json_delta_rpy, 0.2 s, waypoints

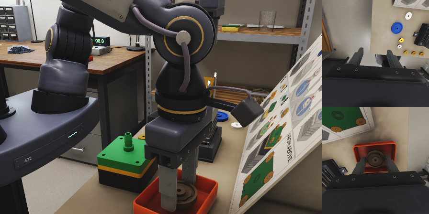R 560 -113 36, 0 0 -100, -6 -100 0, 53. L 450 340 176, 0 0 -100, 10 -100 0, 66. Camera 691 -430 301, -42 83 -37, 89 46 0

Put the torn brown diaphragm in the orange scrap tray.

{"right": {"position": {"x": -0.5, "y": -0.3, "z": -15.4}, "rotation": {"roll": 0.0, "pitch": -0.1, "yaw": 0.0}, "grip": 0.46}, "left": {"position": {"x": -0.2, "y": -0.1, "z": 0.1}, "rotation": {"roll": 0.0, "pitch": -0.1, "yaw": 0.0}}}
